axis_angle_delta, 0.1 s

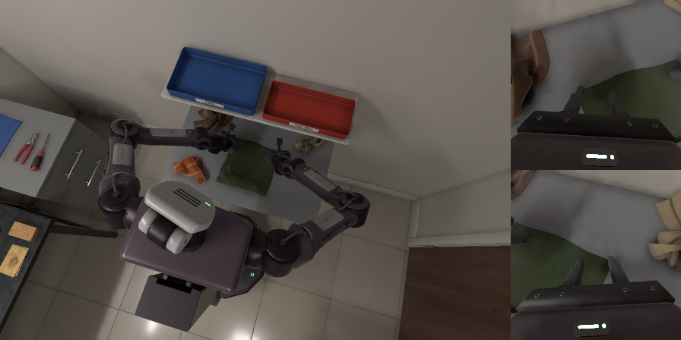R 528 -128 787, 52 24 -82, 41 -91 0, 46. L 539 61 786, 51 -25 -82, -43 -90 0, 46. Base. Camera 66 -163 2041, 27 8 -96, 27 -96 0

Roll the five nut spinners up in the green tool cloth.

right position: 0.0 0.0 -0.8; rotation: -0.69 0.60 0.41 0.1
left position: 0.0 -0.1 -0.7; rotation: -0.29 -0.36 -0.89 0.1
